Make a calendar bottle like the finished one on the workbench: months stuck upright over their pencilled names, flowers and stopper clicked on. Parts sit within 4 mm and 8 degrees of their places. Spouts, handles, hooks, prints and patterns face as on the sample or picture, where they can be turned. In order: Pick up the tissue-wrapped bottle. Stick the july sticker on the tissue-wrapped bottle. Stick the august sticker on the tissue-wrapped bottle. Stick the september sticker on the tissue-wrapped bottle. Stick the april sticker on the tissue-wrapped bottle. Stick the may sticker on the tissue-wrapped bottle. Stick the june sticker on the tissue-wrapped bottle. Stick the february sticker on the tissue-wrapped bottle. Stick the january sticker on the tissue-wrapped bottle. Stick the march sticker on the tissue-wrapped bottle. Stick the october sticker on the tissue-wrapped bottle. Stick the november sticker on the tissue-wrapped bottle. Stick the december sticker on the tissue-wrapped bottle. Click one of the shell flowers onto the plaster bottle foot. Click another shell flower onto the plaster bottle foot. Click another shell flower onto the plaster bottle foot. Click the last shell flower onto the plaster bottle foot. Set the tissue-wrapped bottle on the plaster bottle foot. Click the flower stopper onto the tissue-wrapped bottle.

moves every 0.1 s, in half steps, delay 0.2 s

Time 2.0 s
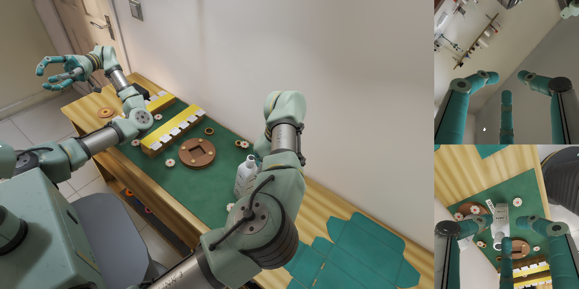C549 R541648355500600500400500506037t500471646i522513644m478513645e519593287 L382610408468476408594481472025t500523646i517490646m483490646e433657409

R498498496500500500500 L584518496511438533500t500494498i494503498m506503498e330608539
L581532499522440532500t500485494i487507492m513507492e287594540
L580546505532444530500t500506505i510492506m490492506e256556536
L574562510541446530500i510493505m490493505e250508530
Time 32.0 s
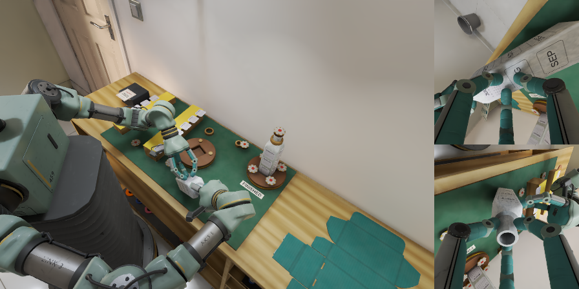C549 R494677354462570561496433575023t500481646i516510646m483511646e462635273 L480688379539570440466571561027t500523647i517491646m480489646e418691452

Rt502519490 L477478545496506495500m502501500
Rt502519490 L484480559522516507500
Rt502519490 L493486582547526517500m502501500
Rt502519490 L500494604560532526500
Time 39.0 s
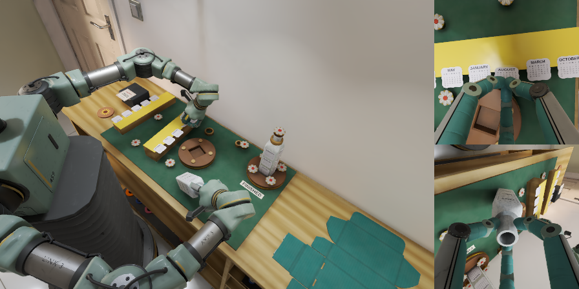C549 R494677355462570561496433575023t500481646i516510646m483511646e462635273 L475694454464591522531490595000t500505646i507495647m491494645e432629469

Rt502519490 L495484458446572488500
Rt502519490 L495486453448574484500
Rt502519490 L495486451450574481500
Rt502519489 L494486448454574479500
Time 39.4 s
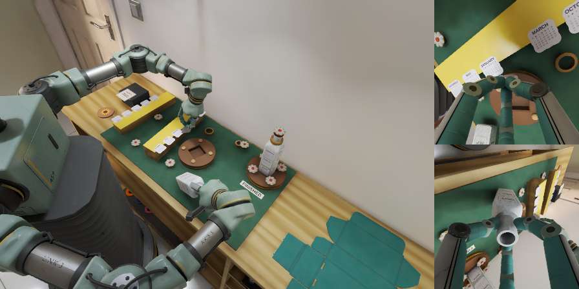C549 R494677355462570561496433575023t500481646i516510646m483511646e462635273 L475691446475597504569515571000t500505646i507495647m491494645e426629476

Rt502519489 L493486445456574473500t500497498i496503498
Rt502519490 L493486442459574468500
Rt502519490 L494488441461574464500
Rt502519490 L495486439465574462500e479534517
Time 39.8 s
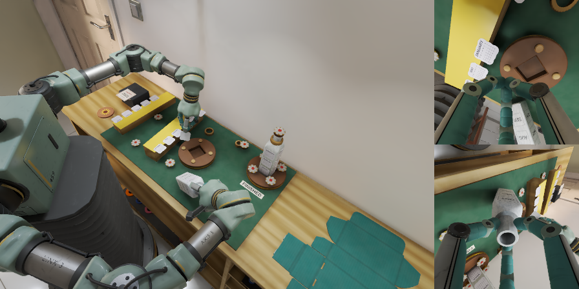C549 R494677355462570561496433575023t500481645i516511646m483511646e462635273 L475690436488598485595516528000t500505646i507494647m491494645e421633481

Rt502519490 L495488439467574459500e481540514
Rt502519490 L493488438471572454500e477536516
Rt502519490m525488485 L493488438473570451500e479538513
Rt502519490 L493488438475570447500e481536511
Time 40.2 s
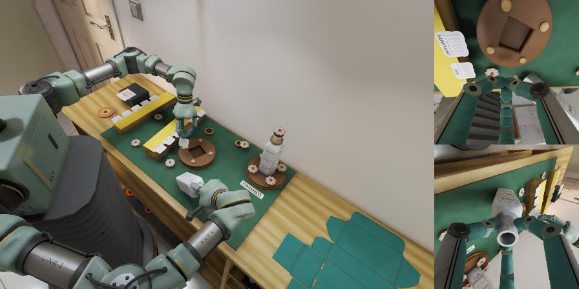C549 R494677355462570561496433574023t500481645i516511646m483511646e462634273 L475688425501595468598492481000t500505646i507494647m491494645e416639485

Rt502519490 L493490438477568444500
Rt502519490 L495490439480566441500i497503497
Rt502519490 L495490439483564438500
Rt502519490 L495490439487562433500i497502498
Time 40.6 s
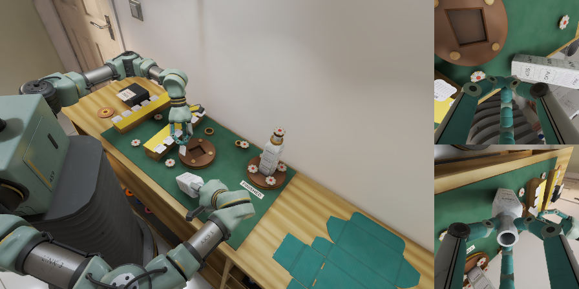C549 R494677355462570561496433574023t500481645i516511646m483511646e462635273 L474686413515586451573457447000t500505646i507494646m491494645e412645487

Rt502519490 L495490439491558431500
Rt502519490 L496492442493556428500t500498498
Rt502519490 L496492445494552426500
Rt502519490 L497494447496550423500t500498499
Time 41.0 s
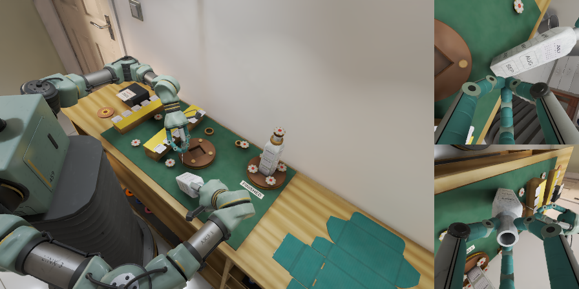C549 R494677355462570561496433575023t500481645i516511646m483511646e462635273 L474684402528574438526432431000t500505646i507494646m491494645e409651488

Rt502519490 L496494449499546422500
Rt502519490 L497496450503542420500t500503501i502500501m499500502
Rt502519490 L500498454503538420500t500501501i499501501m502501502
Rt502519490 L502502458503532427500i498502500m503502500
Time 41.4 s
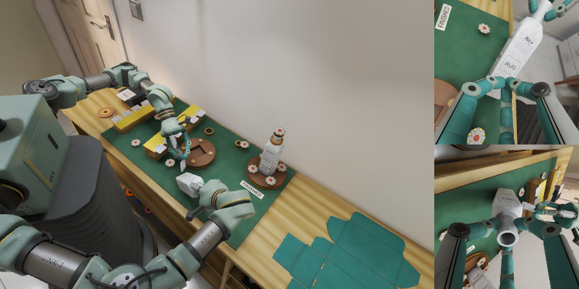C549 R494677355462570561496433575023t500481645i516511646m483511646e462635273 L475683393539557428472432432001t500506646i507494646m491495646e405658488

Rt502519490 L505506465505524438500t500498500i497502500m505503500
Rt502519490 L504506476503514459500t500499498i498502498m503502498
Rt502519490 L502502487t500496498i495503497m506503497
Rt502519490 Lt500496498i495503497
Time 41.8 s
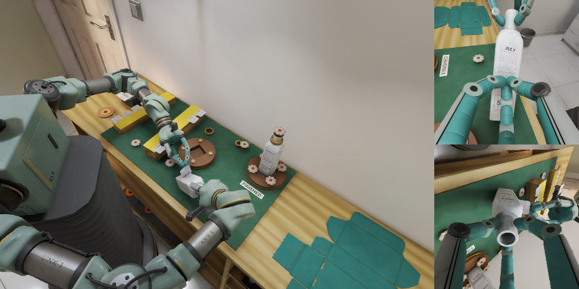C549 R494677355462570561496433575023t500481645i516511646m483511646e462635273 L476684386546542422438452438000t500507647i507495647m492496647e404665486

Rt502519490
Rt502519490
Rt502519490
Rt502519490
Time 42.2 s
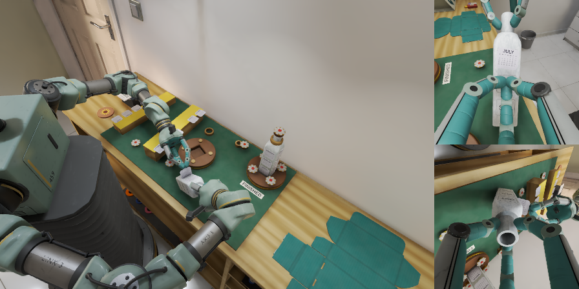C549 R494677355462570561496433574023t500481645i516511646m483511646e462635273 L476684386547541421437454438000t500507647i507495647m493496647e404666486

Rt502519490
Rt502519490
Rt502519490
Rt502519490 L496496499498500499500
Rt502519490 L496492502493502496500
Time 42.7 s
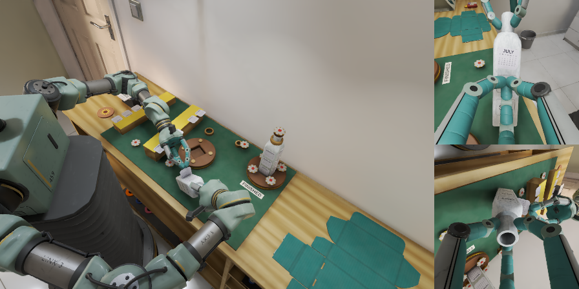C549 R494677355462570561496433574023t500481645i516511646m483511646e462635273 L476684386547541421437453438000t500507647i507495647m493496647e404666486

Rt502519490 L494490506488502492500
Rt502519490 L496490507482500491500
Rt502519491 L495490504481500489500
Rt502519491 L497490501481500489500i495503497
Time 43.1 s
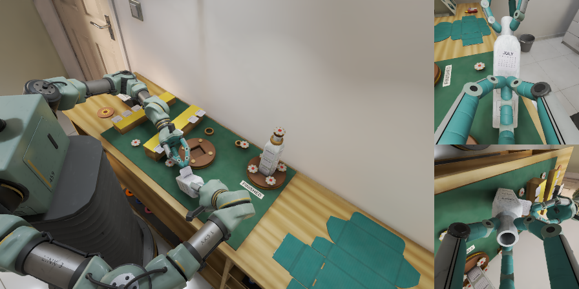C549 R494677355462570561496433574023t500481645i516511646m483511646e462635273 L476683386547534419435452442000t500507647i507495647m493496647e401667487

Rt502519490 L500490500481502489500
Rt502519490i476485484 L500492500481502489500
Rt502519490 L498492499479500488500
Rt502519490 L498492499482500488500
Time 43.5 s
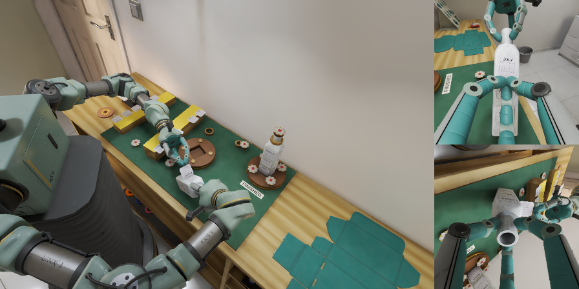C549 R494677355462570561496433575023t500481646i517510646m483511646e462635273 L476681387548521415431449448000t500507647i506495647m493496647e398671487

Rt502519490 L498494499483500489500
Rt502519490 L498496499
Rt502519490
Rt502519490 L498496499498500499500
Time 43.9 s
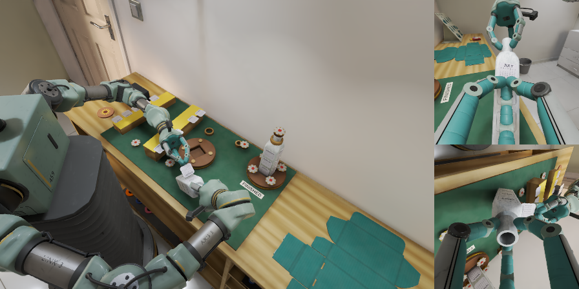C549 R494677355462570561496433575023t500481646i517510646m483511646e462635273 L476680387549509413428449453000t500507647i506495647m493496647e394679484

Rt502519490
Rt502519490
Rt502519490
Rt502519490
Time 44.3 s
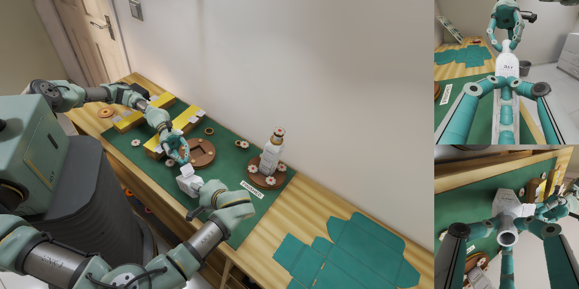C549 R494677355462570561496433575023t500481646i517510646m483511646e462635273 L476680387549509413428449454000t500507647i506495647m493496647e394679484

Rt502519490
Rt502519490
Rt502519490i475486484
R497500498t502519490 L497498498e506492502
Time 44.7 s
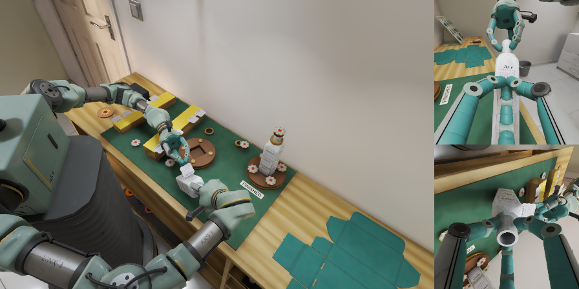C549 R494677355462570561496433575023t500481646i517510646m483511646e462635273 L476680387549509413428449454000t500507647i506495647m493496647e394680484

R502508489505500503500t502519490 L500500493505500503500e518478505
R508516481513500506500t502519490i476486484 L503502488509498504500e529464507
R512526472518500509500t502519490 L506504480513498506500e540456505
R514530468521498512500t502519490 L509504475513498506500e545454501
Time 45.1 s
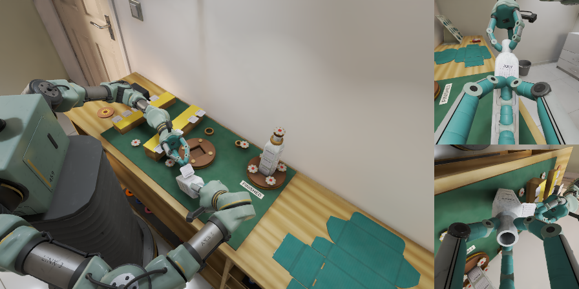C549 R495678353461568563498431573023t500481645i516510646m483511646e462636273 L476681386549511414428449453000t500507647i506495647m493496647e396676485

R514534468521500512500t502519491 L509504472513500506500e547460495
R513534470521500512500t502519490 L510504471513500506500e546468490
R512536472521500512500t502519490 L508506470513500506500e540484483
R511536473521500512500t502519490 L508506470513500506500t500497498e536496478
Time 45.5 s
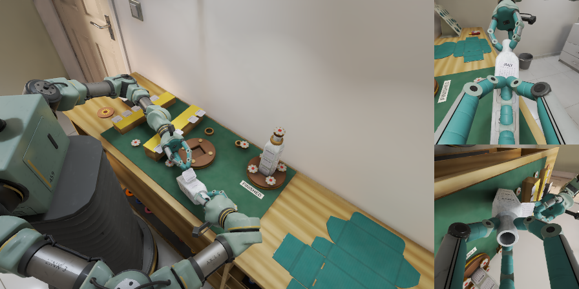C549 R498684348457556571503423563023t500481646i516510646m483511646e461643273 L479682381549520415431450448000t500507647i506495647m493496647e403669485

R511538476522500510500t502519490 L508506470513500506500e534504475
R510538478519498511500t502519490 L511506473514498504500e534502475
R506536480519498511500t502519490 L508504477514498504500e532498478
R504532483518498509500t502519490 L505502482513498506500e528498480
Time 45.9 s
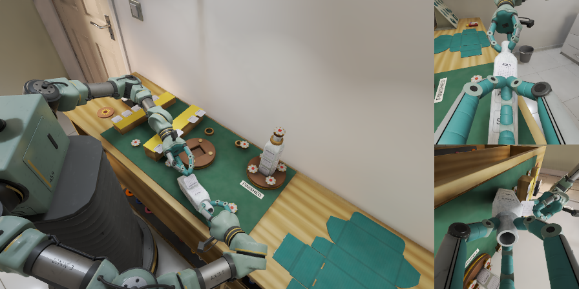C549 R501691343453543577508415553023t500481646i516510646m483511646e461650277 L481684376548528417432452444000t500507646i506495647m493496647e409669481

R501520491t502519490 L501500488
R497506498t502519490i475486483
Rt502519490
R492494502500500500500t502519490
